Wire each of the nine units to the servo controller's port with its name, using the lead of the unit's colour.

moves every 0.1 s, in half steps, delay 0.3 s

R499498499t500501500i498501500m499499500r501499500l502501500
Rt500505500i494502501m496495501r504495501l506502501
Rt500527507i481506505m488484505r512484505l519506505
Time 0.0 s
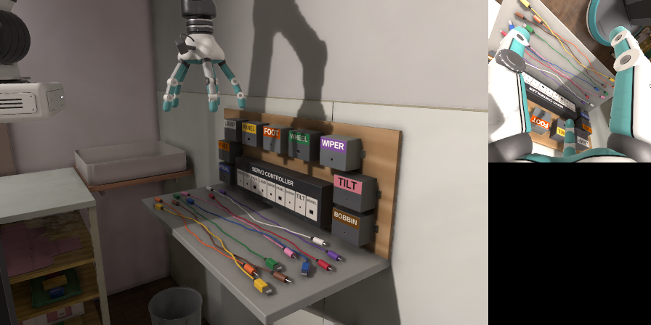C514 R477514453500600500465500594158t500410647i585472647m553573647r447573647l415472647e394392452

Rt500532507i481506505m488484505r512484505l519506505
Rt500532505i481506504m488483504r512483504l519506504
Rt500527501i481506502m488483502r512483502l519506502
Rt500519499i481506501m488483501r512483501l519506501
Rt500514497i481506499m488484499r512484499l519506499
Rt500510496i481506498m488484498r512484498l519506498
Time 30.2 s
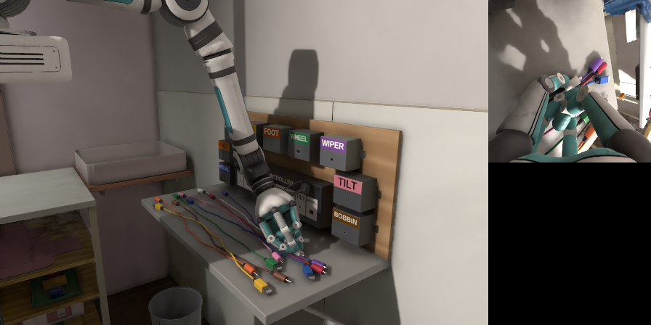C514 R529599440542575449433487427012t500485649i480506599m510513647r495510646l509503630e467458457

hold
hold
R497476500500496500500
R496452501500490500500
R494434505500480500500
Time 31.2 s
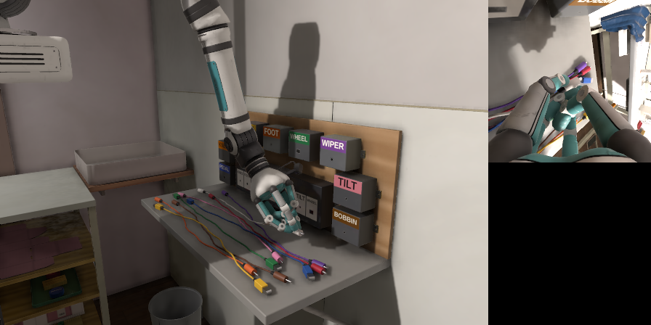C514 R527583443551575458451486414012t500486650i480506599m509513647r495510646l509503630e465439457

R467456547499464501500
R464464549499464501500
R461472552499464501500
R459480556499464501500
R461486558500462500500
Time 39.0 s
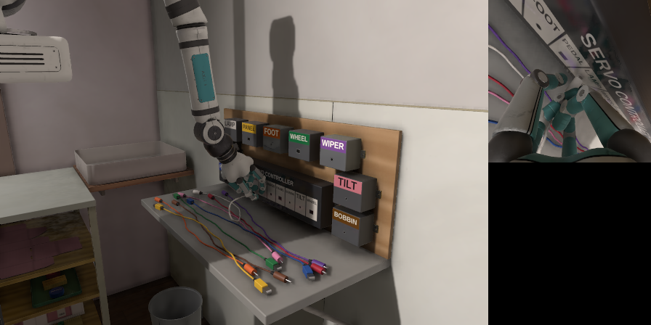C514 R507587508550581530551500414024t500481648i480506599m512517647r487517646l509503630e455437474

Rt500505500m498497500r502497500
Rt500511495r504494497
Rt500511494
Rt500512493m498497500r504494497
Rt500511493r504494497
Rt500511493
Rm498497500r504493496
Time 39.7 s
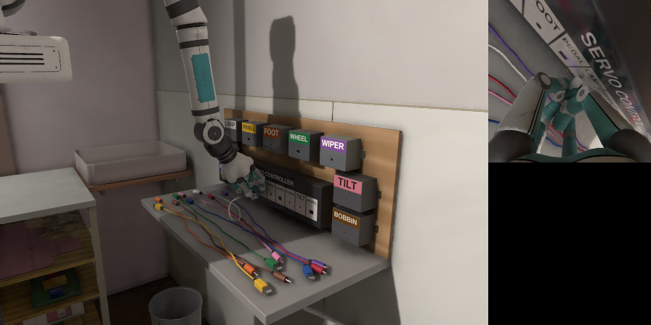C514 R507587508550581530552500414015t500489644i480506599m511515648r490514645l509503630e455437474

Rm499497500
hold
hold
R497498500
R499496501
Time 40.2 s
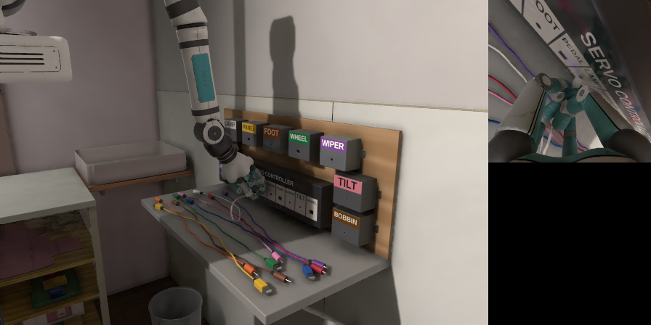C514 R507587508551581530551500414015t500492643i480506599m511516650r490515646l509503630e455437474

R501496504
R505496506
R508496506500500500500
R508496506m501495499r506493495
hold
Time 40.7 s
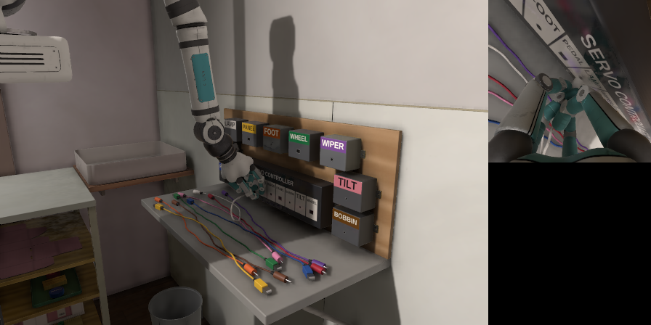C514 R507587509550581530551500414015t500492642i480506599m510517650r489516646l509503630e455437474

hold
R512496508
R515496511
R518494514
R521494514
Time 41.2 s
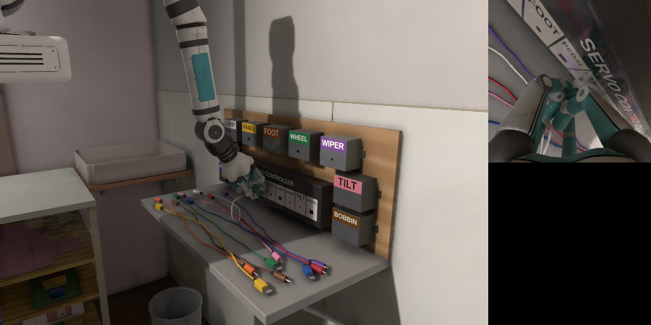C514 R507587509550581530551500414015t500493642i480506599m509518650r488516646l509503630e455437475

R519494512
hold
hold
Rm504493499
hold
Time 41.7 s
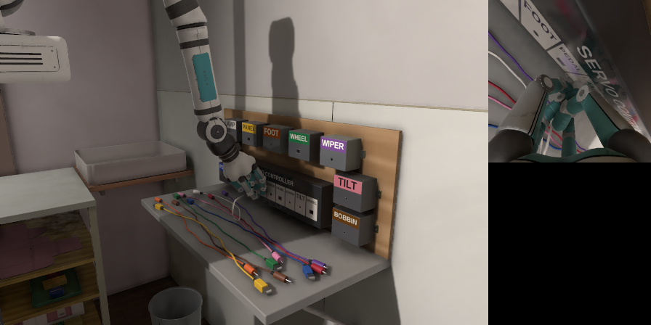C514 R508587510550582529551500414015t500495640i480506599m507519650r486516646l509504630e455438475

R510494505
R506494500
R501496499
R499496496
R499496496
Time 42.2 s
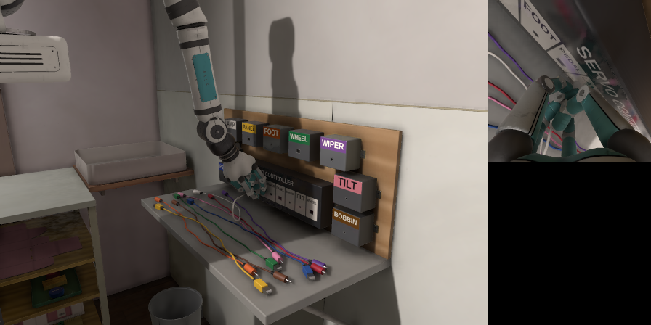C514 R508587510550581530551500414015t500494640i480506599m507519650r486516646l509504629e455438475

R499496496
hold
hold
Rt500486502m504494497r506494500
Rt500486503r507495500
Rt500486502r508495500
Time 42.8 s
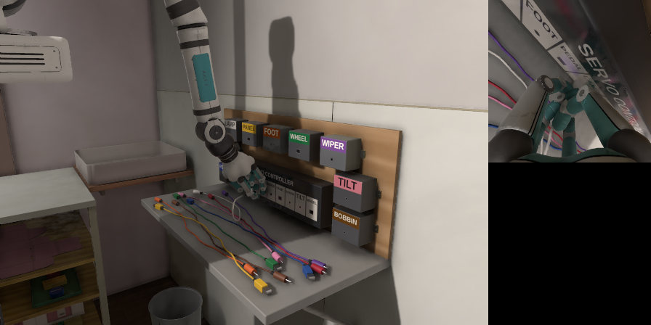C514 R508587510550581530551500414015t500494641i480506599m509519650r487516646l509504630e455438475

Rt500493500m503495498r508495499
Rt500499500r510493497l498500501
Rt500502501r510491494l498500502
hold
Rt500501501r499500498l499500501
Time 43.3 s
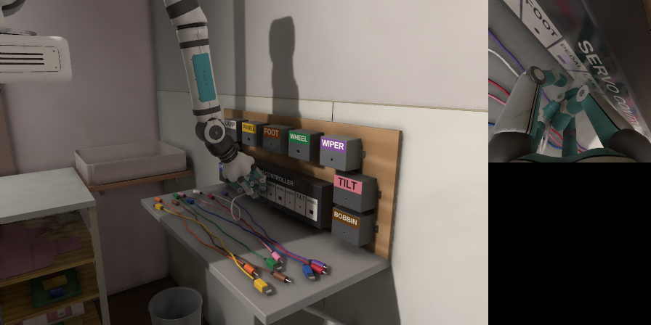C514 R508587509550581530551500414022t500480643i480506599m512516648r491514649l510503629e455437474

Rm501496498r495503500l498501502
Rm502496498r493505500
Rr494504500l497501503
Rm503495498r500499498l496501503
R499496499r504496498
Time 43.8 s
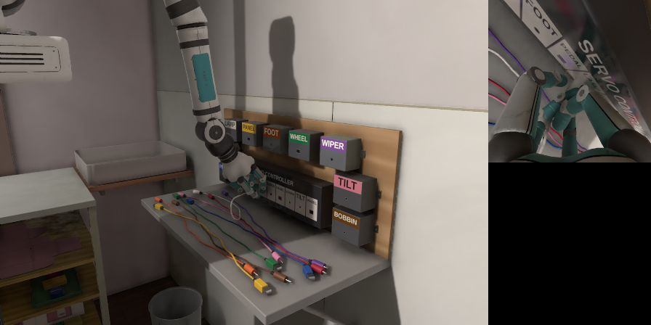C514 R508587509550581530551500414022t500481644i480506599m513515648r489514648l510503629e455437475

R502490490m503495497l497500502
R504480480
R495464477499500499500r506496499l503499498
R481454482494500497500t500500501r504497499l503499498
R470462497492502494500t500499502r502499500
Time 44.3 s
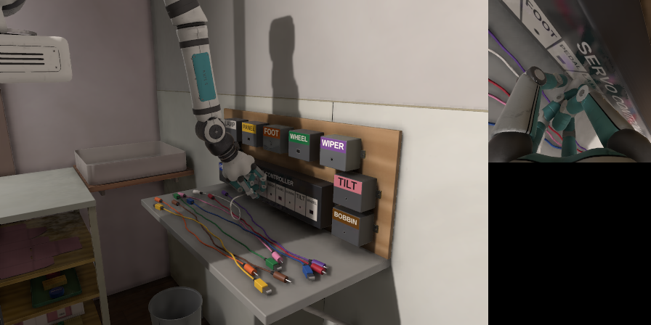C514 R508585509550581530551500414022t500481644i480506599m516511645r489513647l506504632e455435473

R479482503r499500500
hold
hold
R478490506496500496500
R452480522491502490500
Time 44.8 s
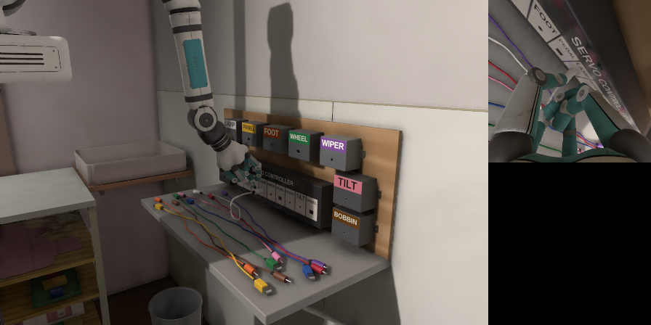C514 R504578507553581526551495414019t500480646i480506599m517510644r493511646l509503630e452428475

R432480541484504485500
R420488552480504484500
R419498560480504484500
R428508560481504482500
R449524560482504484500
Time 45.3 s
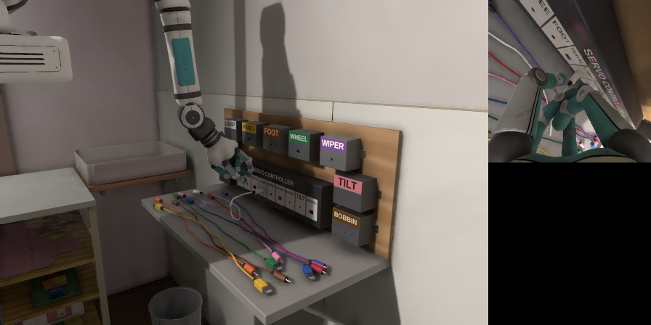C514 R494575513560578518548483414020t500480646i480506599m517510644r492511647l509503630e439426487

R471538557484504485500
R492544545486504488500
R506544533488504490500
R515536522492502494500
R515528513497500497500
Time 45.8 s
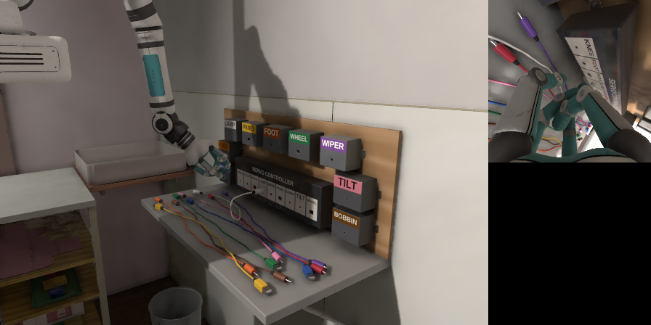C514 R480581530571570503542462418020t500480646i480506599m517510644r492511647l509503630e423441502

R512520508
R510512505
R506504503500500500500
hold
hold
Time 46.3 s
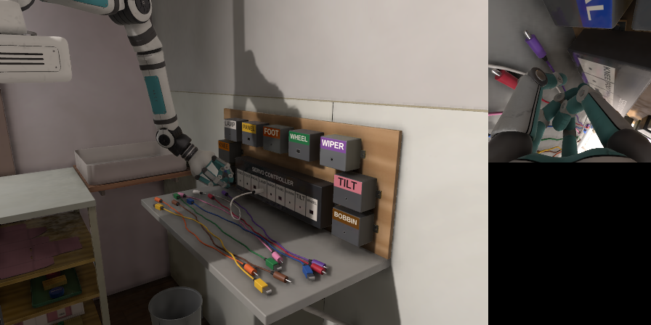C514 R484589535574567498539456419020t500480646i480506599m517510644r492511647l509503630e423452503

hold
hold
hold
R499496496
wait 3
Rm492503502
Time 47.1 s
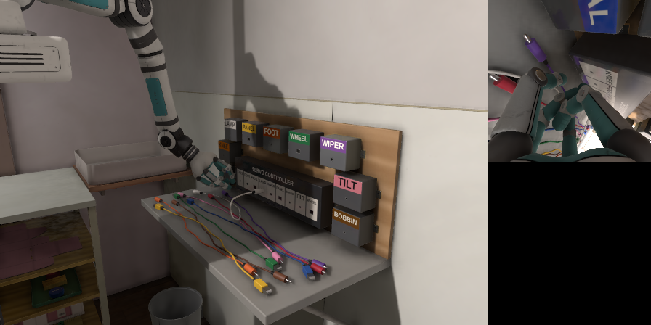C514 R484590535574567498539456419020t500480646i480506599m517510644r492511647l509503630e423452503

hold
Rm494502502
hold
hold
hold
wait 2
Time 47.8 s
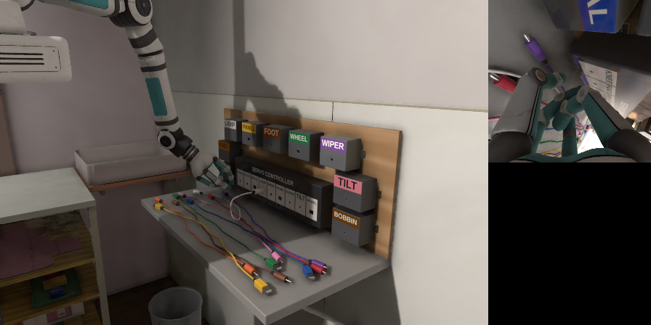C514 R484590535574567498539456419018t500480646i480506599m510513647r492511647l509503630e423452503

hold
R507504510
R513512526
R514522528
R512530522
R506530513
R501522504
R489510491
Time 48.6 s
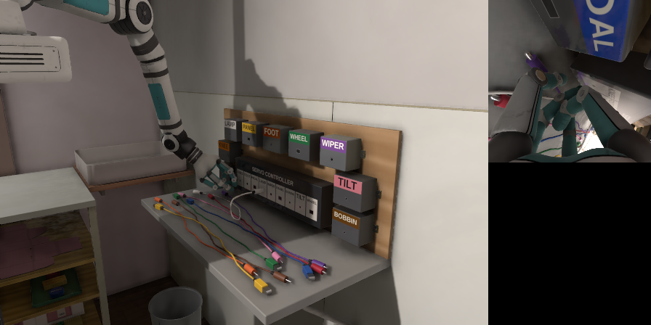C514 R487595541574567498539455419018t500480646i480506599m510513647r492511647l509503630e423460503

R475506479500498500500t500497502
R466506472t500494503
R462506470t500490505
R462506470t500485506
R463504471t500484505
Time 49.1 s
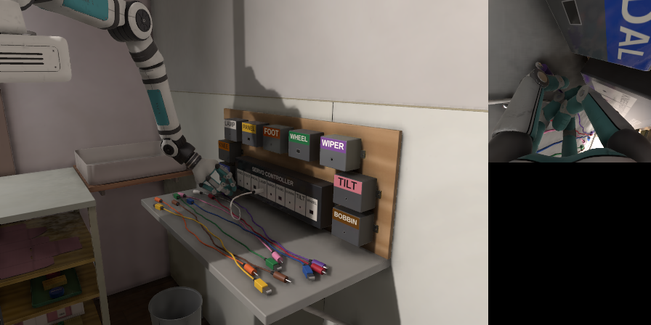C514 R483597539574567499539456419014t500486643i480506599m510513647r492511647l509503630e421461503

R464498473t500498500
R463498471t500506495
R471500477t500511494
R484498485t500513493
R492498491t500502500
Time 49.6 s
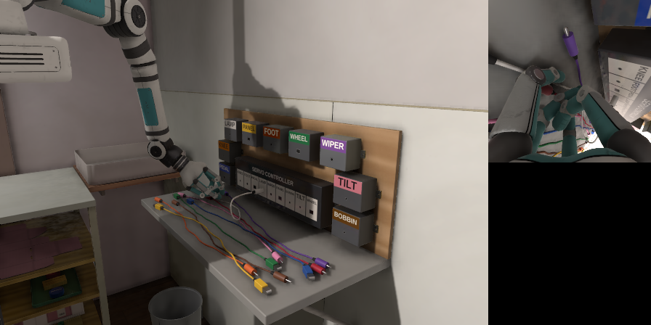C514 R475598533574567499539456419020t500476647i480506599m510513647r492511647l509503630e418459505

Rt500495504
Rt500493505
Rt500493505
hold
R500494497t500499500
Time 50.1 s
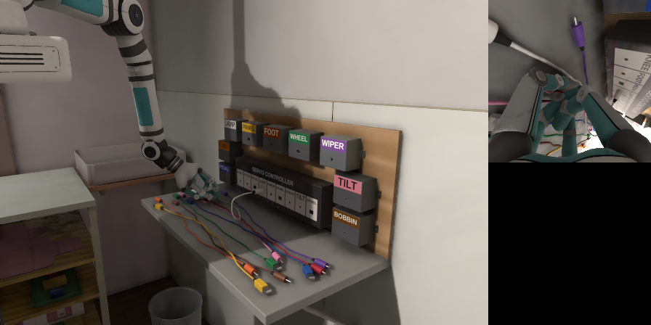C514 R471598531574567499539456419016t500482645i480506599m510513647r492511647l509503630e416458506

R502482496500494500500t500503498
R500476494500488503500
R502482493501478504500t500501500
R502490493501468507500t500499501
R502494493501464507500
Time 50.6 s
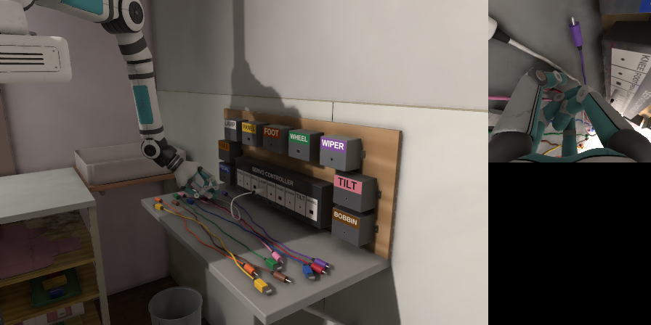C514 R471596531573568502543456421017t500481646i480506599m510513647r492511647l509503630e416454506

R502494493501464507500
R502494493501464507500
R502494493501464507500
R503494494501462507500
R503494494502462509500
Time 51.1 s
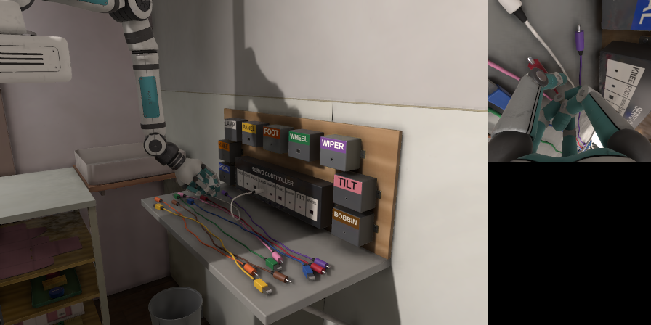C514 R472594530565572524568460439018t500480647i480506599m510513647r492511647l509503630e425448502

R502496493501464510500
R503494494501464507500
R504494496501462507500
R503494494501462507500
R503494494502464509500
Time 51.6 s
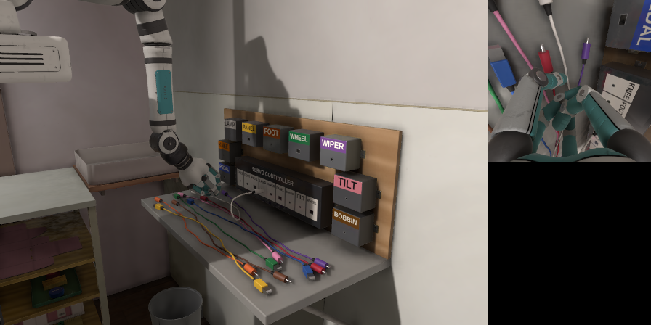C514 R472593530547576544587466465018t500480647i480506599m510513647r492511647l509503630e437444494

R503496494502464509500
R504496496501462507500
R504494496500462508500
R503494494501464510500
R505496493502464509500
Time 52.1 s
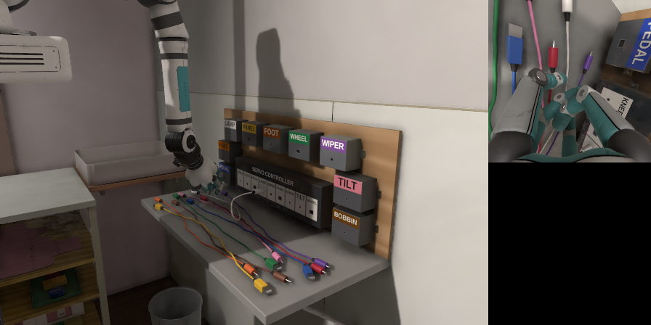C514 R472593530524578557596472497018t500480647i480506599m510513647r492511647l509503630e448442484

R505498493501462507500
R504496496501462507500
R504496496501462507500
R503498494501462507500
R503498494500464508500
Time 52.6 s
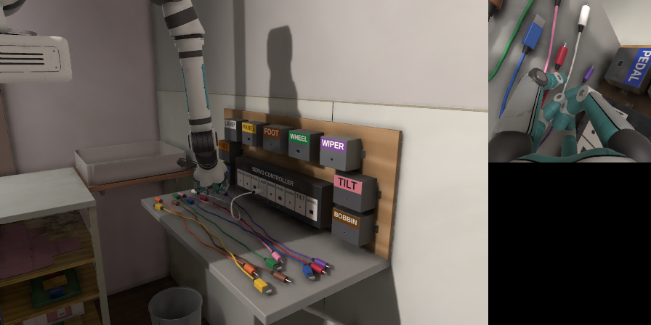C514 R473592529498578562593479529018t500480647i480506599m510513647r492511647l509503630e455443475

R504498496500464508500
R504498496501462507500
R503498494501462507500
R503500494501464507500
R503500494501468507500
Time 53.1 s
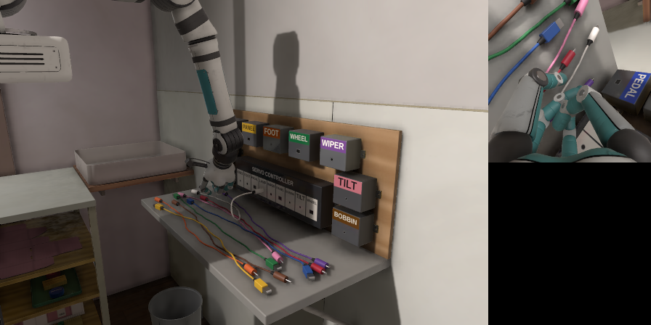C514 R474592528475577558581485556018t500480647i480506599m510513647r492511647l509503630e459447472

R502500496501480504500
hold
R499498499500500500500
hold
hold
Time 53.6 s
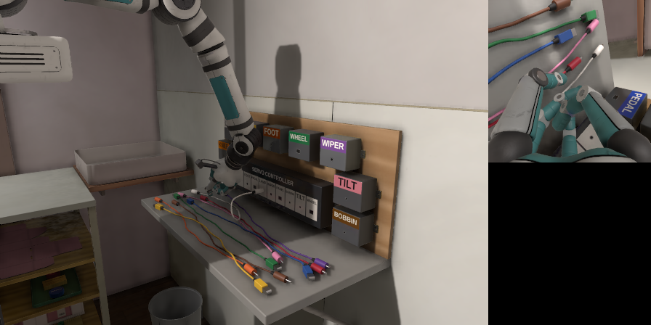C514 R474592527456575550565488575018t500480647i480506599m510513647r492511647l509503630e460455470

R499486501500506500500
R498478504500512497500
R498480504500522494500
R497488500499532493500
R499492499499536493500
R500494500500536492500
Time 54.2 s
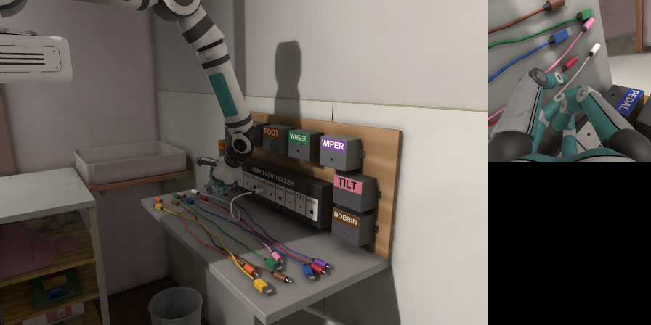C514 R474589529461576552569487571018t500480647i480506599m510513647r492511647l509503630e460450470

R501494501500536492500
R500494500499536493500
R499496501499538493500
R500496503500538492500
R501498501500536492500
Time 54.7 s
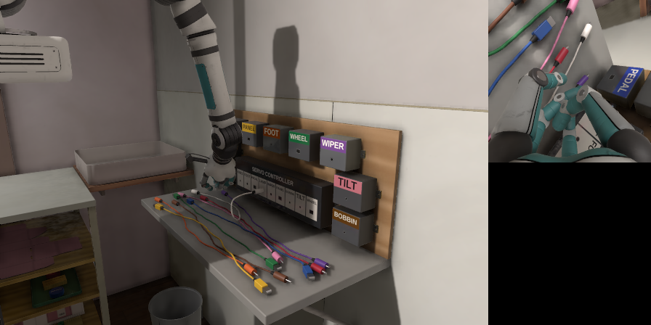C514 R475588529483578560586483547018t500480647i480506599m510513647r492511647l509503630e458443472

R503498503499536493500
R503496503499538493500
R503496503500538492500
R503498503500536492500
R503498503500536492500
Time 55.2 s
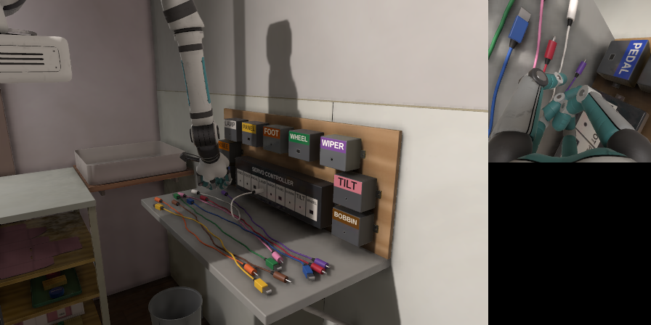C514 R476588531511579560596476513018t500480647i480506599m510513647r492511647l509503630e451438479

R503498503500538492500
R503500503499538493500
R503500503499538493500
R503498503500536492500
R503498503500536492500
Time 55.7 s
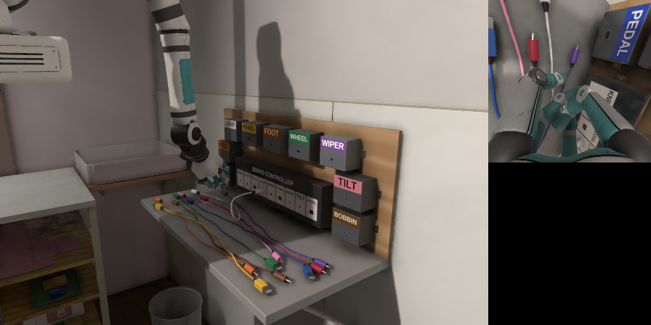C514 R478588532534578553594470484018t500480647i480506599m510513647r492511647l509503630e445438486

R504498504499538493500
R503500506499538493500
R501500504499536490500
R503500503499536490500
R504498504499538493500
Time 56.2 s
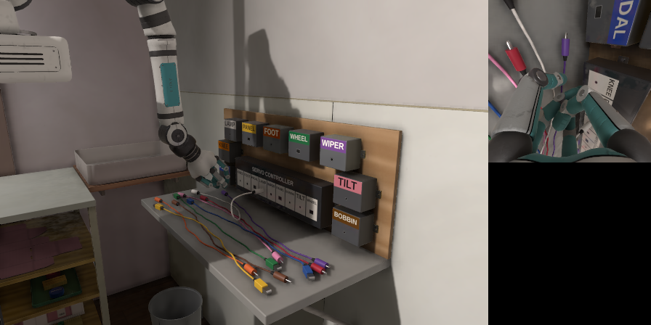C514 R479588533557575535579463451018t500480647i480506599m510513647r492511647l509503630e433441496

R506500503499538493500
R504500504500538492500
R504500504500536492500
R506500503499532493500
R508502506499520496500
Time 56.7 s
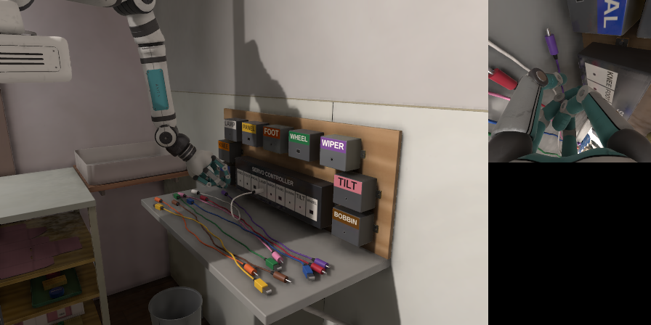C514 R481588534570570512555457428018t500480647i480506599m510513647r492511647l509503630e424447502

R514502506
hold
R503500497
hold
hold
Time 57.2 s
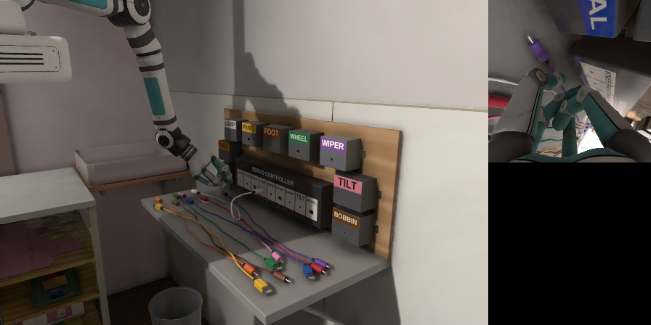C514 R483589536574567498539455419018t500480647i480506599m510513647r492511647l509503630e422452503

hold
R507504510
R515512522501502501500
R516524523
R512530519
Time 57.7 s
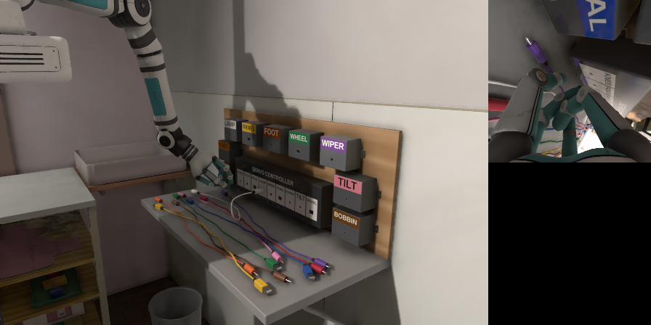C514 R484589537574567498539455420018t500480647i480506599m510513647r492511647l509503630e422452503

R507528510
R501522501
R489512491
R475504482
R466504472t500496501
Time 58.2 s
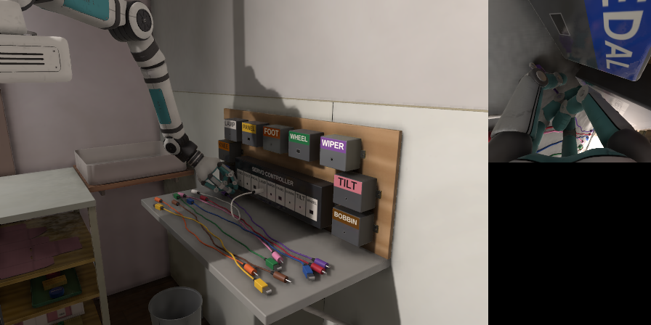C514 R487597542574567498538456419017t500481646i480506599m510513647r492511647l509503630e422463503

R462504470t500493502
R459504470t500489503
R460504471t500486504
R464500473t500494501
R467496476t500504499
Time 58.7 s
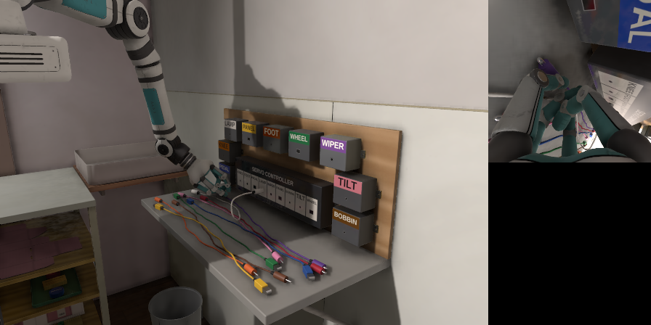C514 R479598537574568498538456419018t500480646i480506599m510513647r492511647l509503630e419460504

R474496478t500515494
R484496485t500513495
R490498492t500503500
Rt500495504
Rt500494504
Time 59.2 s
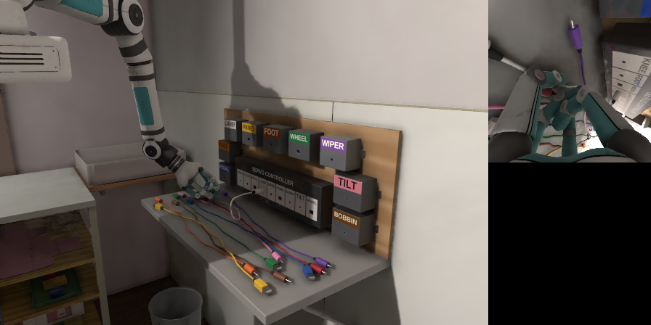C514 R471598532574567498538456419014t500486643i480506599m510513647r492511647l509503630e415457506

Rt500496502
R499496496
R500486494501496501500t500500499
R500476494501490501500
R502480493501478504500t500499500
